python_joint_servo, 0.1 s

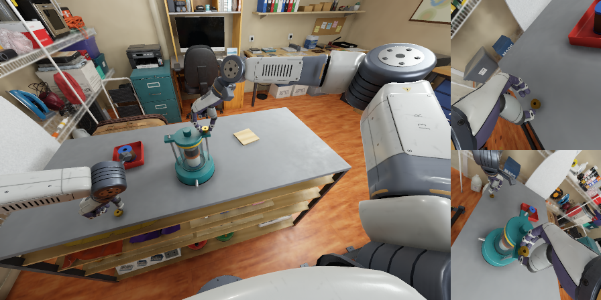R joints 112 34 -110 88 125 -50 -29, 581 -67 231, -1 0 -100, 31 95 -1, 17, tips 15 31 124, 24 62 125, 7 64 125, -9 41 58, -21 41 52. L joints 101 49 -123 122 64 -97 150, 449 299 56, -1 0 -100, -26 -97 1, 37, tips 15 -21 125, 23 -73 125, 6 -73 125, -10 -40 66, -21 -39 60. Torso joints 674. Base. Camera 128 -22 568, 68 -18 -71, -26 -97 0
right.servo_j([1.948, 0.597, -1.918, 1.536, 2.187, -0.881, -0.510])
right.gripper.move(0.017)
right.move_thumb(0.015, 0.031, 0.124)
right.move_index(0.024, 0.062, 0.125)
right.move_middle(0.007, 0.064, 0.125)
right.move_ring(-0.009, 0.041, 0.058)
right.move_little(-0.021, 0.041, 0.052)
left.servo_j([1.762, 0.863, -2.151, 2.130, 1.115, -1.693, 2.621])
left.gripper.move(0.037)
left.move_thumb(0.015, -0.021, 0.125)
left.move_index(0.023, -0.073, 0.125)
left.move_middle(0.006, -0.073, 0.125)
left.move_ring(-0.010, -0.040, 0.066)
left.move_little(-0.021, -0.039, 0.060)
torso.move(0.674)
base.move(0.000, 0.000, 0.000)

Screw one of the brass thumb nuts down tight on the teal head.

right.servo_j([2.135, 0.566, -2.143, 1.694, 1.961, -0.656, 0.111])
right.gripper.move(0.003)
right.move_thumb(0.018, 0.053, 0.116)
right.move_index(0.021, 0.051, 0.122)
right.move_middle(0.006, 0.051, 0.120)
right.move_ring(-0.010, 0.041, 0.057)
right.move_little(-0.021, 0.041, 0.051)
left.servo_j([1.761, 0.861, -2.151, 2.127, 1.115, -1.693, 2.620])
left.move_thumb(0.015, -0.020, 0.124)
left.move_ring(-0.010, -0.040, 0.065)
left.move_little(-0.022, -0.039, 0.059)
